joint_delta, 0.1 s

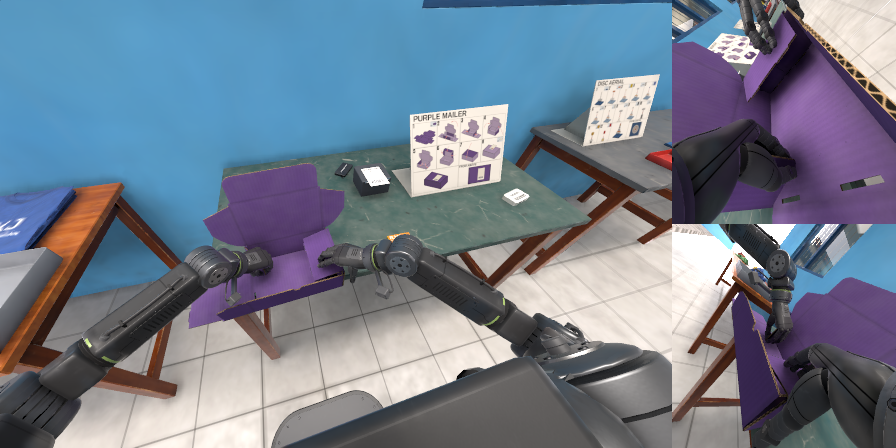R joints 6 44 -27 124 55 -49 -14, 426 -109 845, 18 25 -95, 57 76 31, 81, tips 12 -9 104, 18 87 105, 3 90 106, -10 88 102, -23 86 86. L joints 41 39 -61 102 49 -51 -18, 513 89 796, 25 10 -96, -39 92 -1, 0, tips 13 -33 104, 17 -44 104, 3 -43 105, -11 -42 101, -23 -43 91. Torso joints 704. Base. Camera 128 -22 1373, 65 -19 -74, -27 -96 0

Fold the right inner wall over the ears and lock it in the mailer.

R518503490493511482491499t500500500i500500500m499499500r500500500l500500500 L500499499497501502498500t501481491i500510496m501505497r500501500l500501500 B500500500
